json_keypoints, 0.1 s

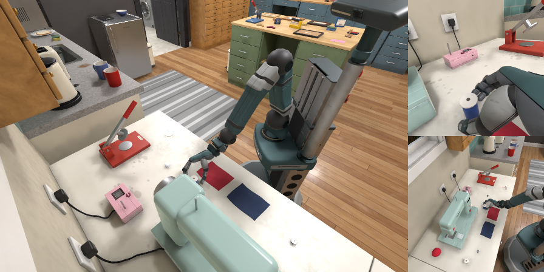R 488 323 29, 17 75 -64, 98 -21 0, 50, tips 15 14 125, 21 79 125, 4 79 125. Camera 447 806 730, 0 -73 -68, -100 1 0
{"arm": {"points": [468.4, 233.4, 105.8, 454.1, 330.7, 28.7, 522.3, 315.7, 28.8], "thumb": [15.0, 14.4, 124.5], "index": [21.1, 79.0, 125.5], "middle": [4.2, 79.3, 125.2]}}

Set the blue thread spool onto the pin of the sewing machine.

{"arm": {"points": [468.9, 233.3, 105.7, 457.8, 329.7, 28.3, 519.5, 316.1, 28.4], "thumb": [15.0, 19.4, 124.5], "index": [21.1, 74.0, 125.5], "middle": [4.2, 74.3, 125.2]}}
